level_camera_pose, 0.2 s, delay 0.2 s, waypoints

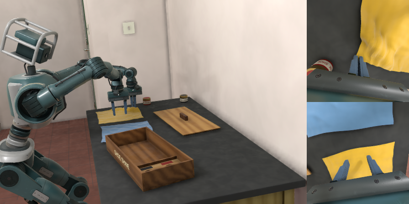R -230 559 1911, 0 100 0, -97 0 -23, 53. L -169 591 2137, -1 100 0, -98 -1 -21, 4. Base. Camera 605, -2 26 97, 100 8 0
R443640728500600500403500477053 L458648784499600500402499479004 B500500500

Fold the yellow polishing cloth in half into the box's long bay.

L459649788499600500403499478007
